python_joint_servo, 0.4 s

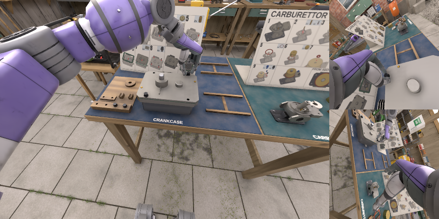R joints 80 138 -32 129 -47 46 137, 348 -386 242, 27 -32 -91, 76 65 0, 96, tips 15 -12 123, 21 106 124, 4 106 125, -13 107 122. L joints 121 23 -78 76 98 -63 -18, 599 -34 106, 2 -4 -100, -35 94 -5, 8, tips 18 -30 124, 16 -61 126, 6 -45 63, -10 -43 56. Torso joints 343. Base. Camera 186 10 354, 63 8 -77, 13 -99 0
right.servo_j([1.392, 2.404, -0.554, 2.254, -0.819, 0.796, 2.388])
right.gripper.move(0.096)
right.move_thumb(0.015, -0.012, 0.123)
right.move_index(0.021, 0.106, 0.124)
right.move_middle(0.004, 0.106, 0.125)
right.move_ring(-0.013, 0.107, 0.122)
left.servo_j([2.114, 0.394, -1.363, 1.328, 1.706, -1.097, -0.316])
left.gripper.move(0.008)
left.move_thumb(0.018, -0.030, 0.124)
left.move_index(0.016, -0.061, 0.126)
left.move_middle(0.006, -0.045, 0.063)
left.move_ring(-0.010, -0.043, 0.056)
torso.move(0.343)
base.move(0.000, 0.000, 0.000)

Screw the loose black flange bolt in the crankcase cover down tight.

left.servo_j([2.226, 0.403, -1.530, 1.615, 1.164, -1.151, 0.832])
left.gripper.move(0.009)
left.move_thumb(0.016, -0.030, 0.124)
left.move_index(0.015, -0.063, 0.126)
left.move_middle(0.006, -0.044, 0.068)
left.move_ring(-0.010, -0.041, 0.062)
